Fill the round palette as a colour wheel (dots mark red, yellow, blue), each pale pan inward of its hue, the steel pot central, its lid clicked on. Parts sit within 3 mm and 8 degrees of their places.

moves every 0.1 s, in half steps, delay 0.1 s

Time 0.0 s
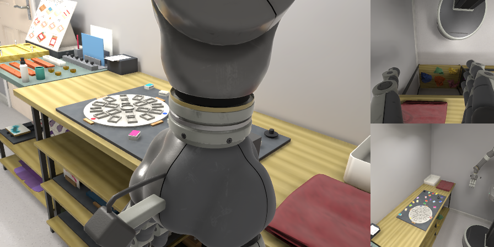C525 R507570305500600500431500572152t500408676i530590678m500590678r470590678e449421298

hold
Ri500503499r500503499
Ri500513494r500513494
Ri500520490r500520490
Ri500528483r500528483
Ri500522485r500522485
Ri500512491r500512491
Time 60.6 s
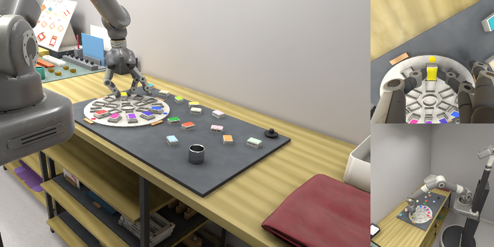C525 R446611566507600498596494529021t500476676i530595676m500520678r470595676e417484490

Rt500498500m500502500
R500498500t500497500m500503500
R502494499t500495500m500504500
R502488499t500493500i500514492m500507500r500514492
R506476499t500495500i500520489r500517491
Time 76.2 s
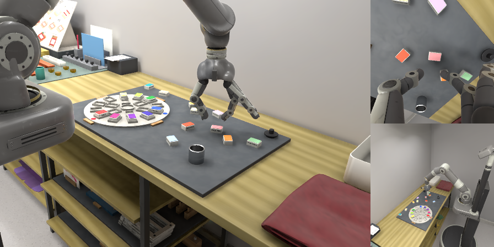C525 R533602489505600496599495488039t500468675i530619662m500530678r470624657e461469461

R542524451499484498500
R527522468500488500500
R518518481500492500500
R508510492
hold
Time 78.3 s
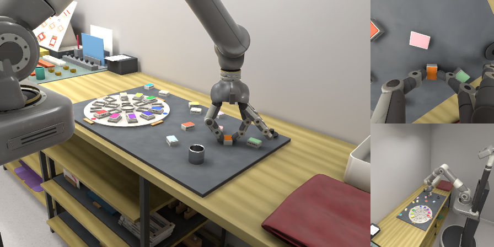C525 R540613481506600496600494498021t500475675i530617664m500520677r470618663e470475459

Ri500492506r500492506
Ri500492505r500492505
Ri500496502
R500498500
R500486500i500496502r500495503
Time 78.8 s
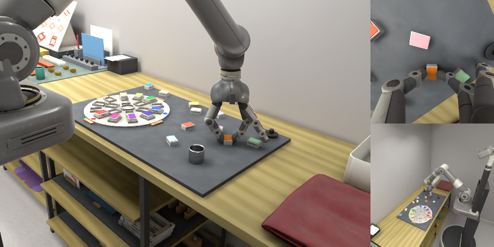C525 R540613481506600496600494498021t500475675i530606671m500520677r470606671e470475459

R498472501i500494503r500494503
R491462504500496500500i500493504m500489496
R479460512500490500500
R464464523500482500500i500495502r500497501
R446470531498478501500i500497501r500496502
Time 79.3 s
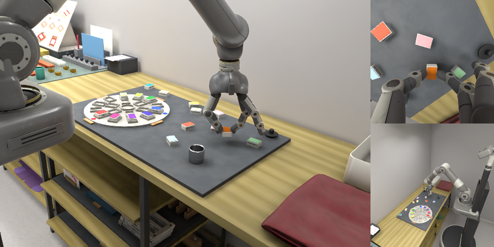C525 R537604483506600497600494504021t500475675i530599675m500520677r470599674e464468457

R432478539498474501500
R420486547500472500500i500498501r500497501
R416492548500472500500
R415496549498474501500
R413500550498474501500
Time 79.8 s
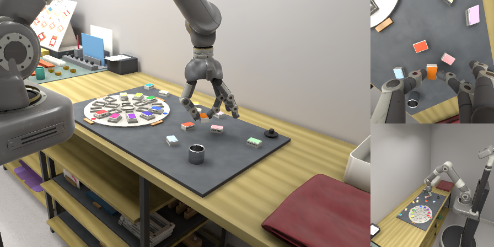C525 R516600495507600498595494529021t500475675i530595676m500520677r470594676e451461457

R411500551501472502500
R412500548501472502500
R415500549500474500500
R413500550500474500500
R413498550501472502500
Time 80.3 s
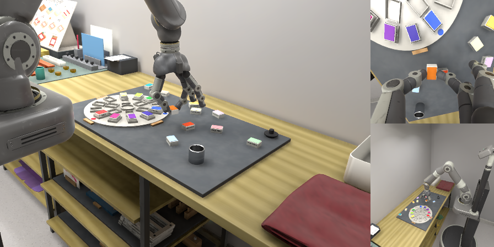C525 R492600509508600500584494553021t500475675i530595676m500520677r470594676e441458459

R415500549501472502500
R413500550500474500500
R411500551500474500500
R413500550501472502500
R415500549501472502500
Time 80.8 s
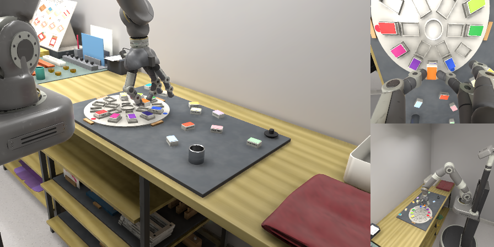C525 R467600523507600502567494574021t500475675i530595676m500520677r470594676e431457463

R415500549500472500500
R413500550500472500500
R413502550500474500500
R418508547501474502500
R424512545501474502500
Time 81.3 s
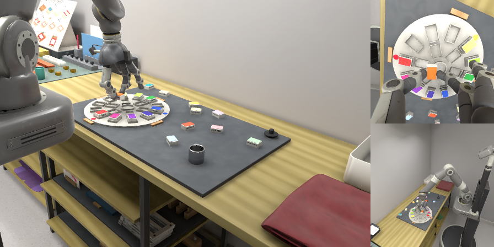C525 R442600537506600504545494589021t500475675i530595676m500520677r470594676e423460468

R433516536500474500500
R447522528500476500500
R465520520503482501500
R483516510503488501500
R492508506
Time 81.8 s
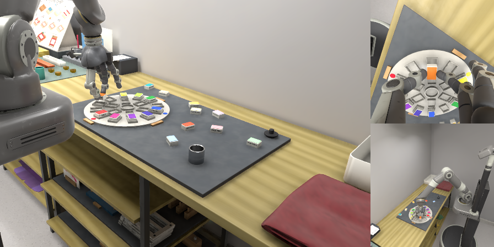C525 R428605545505600505525494597021t500475675i530595676m500520677r470594676e420465474

hold
R500500500500500500500
hold
hold
R500508500500498500500
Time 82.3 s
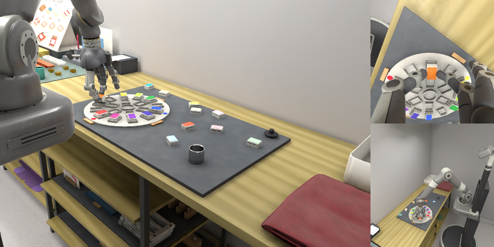C525 R427606545505600505524494597021t500475675i530595676m500520677r470594676e420465474

R501516497
R501518497
R500514500
R500512500
R500510500
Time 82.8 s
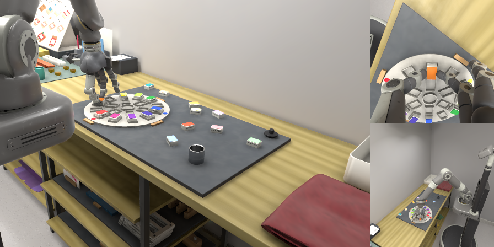C525 R427610545505600505523494597021t500475675i530595676m500520677r470594676e420467476

hold
hold
hold
R500498500t500504499m500494499
Rt500500499m500499500
